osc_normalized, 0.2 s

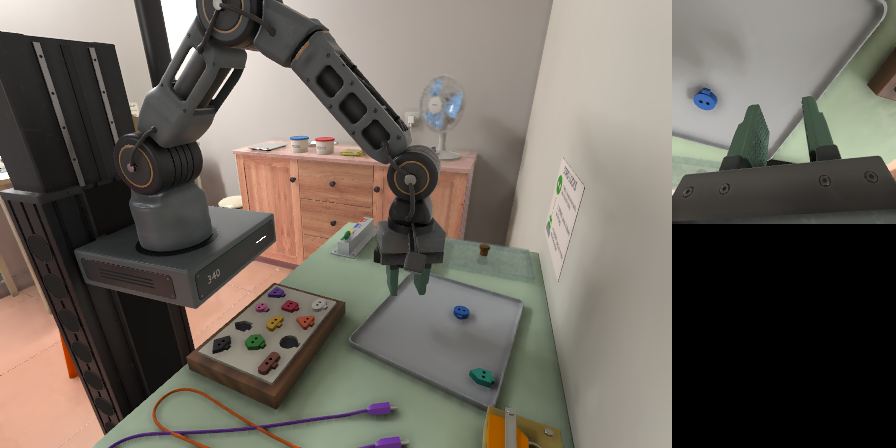R 537 -4 72, 0 0 -100, -93 -37 0, 35. Base. Camera 586 -482 377, -31 87 -39, 94 33 -2

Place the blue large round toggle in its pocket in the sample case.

[0.278, 0.108, -0.021, 0.002, 0.008, -0.411, 0.25, 0.000, 0.000, 0.000]
